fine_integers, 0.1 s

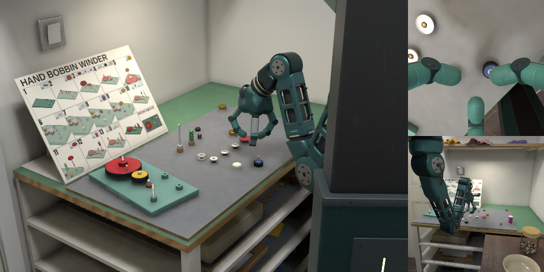R 342 222 77, 7 7 -99, -49 -86 -10, 33, tips 0 -25 136, 22 12 137, -21 12 136. Base. Camera -954 266 664, 91 6 -40, 6 -100 -2
34181,22207,7743,-29475,7854,-730,3335,0,-2532,13650,2152,1242,13661,-2144,1238,13597,0,0,0

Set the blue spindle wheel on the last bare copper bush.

32621,20422,4929,-30199,8186,-158,3315,0,-2530,13656,2144,1222,13672,-2129,1298,13598,-2,0,-2
